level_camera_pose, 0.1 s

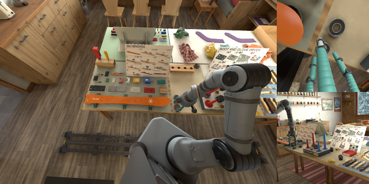R 342 788 244, 0 100 0, 43 0 90, 74. Base. Camera 827, 0 90 44, 100 0 0
R585697311500600500543500590074 B500500500

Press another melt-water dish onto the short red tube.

R586702311500600500542500591074
